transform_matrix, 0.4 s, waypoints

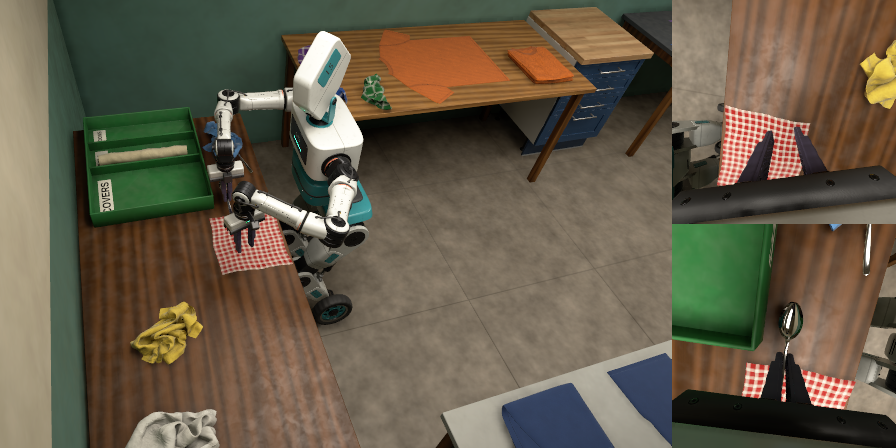R 431 28 68, -1 -1 -100, -100 -1 1, 7. L 435 352 157, 0 0 -100, 95 31 0, 38. Base. Camera 689 1485 1606, -31 -59 -74, -94 33 12
right matrix: 0.009 -1.000 -0.009 0.431 -1.000 -0.009 -0.006 0.028 0.006 0.009 -1.000 0.068; gripper: 0.007
left matrix: -0.313 0.950 -0.004 0.435 0.950 0.313 -0.002 0.352 -0.001 -0.004 -1.000 0.157; gripper: 0.038
base: 0.000 0.000 0.000

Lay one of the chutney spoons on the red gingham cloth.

right matrix: -0.011 -1.000 -0.007 0.433 -1.000 0.011 -0.005 0.124 0.005 0.006 -1.000 0.064; gripper: 0.000
left matrix: -0.116 0.993 0.000 0.447 0.993 0.116 0.002 0.376 0.002 0.000 -1.000 0.146; gripper: 0.030
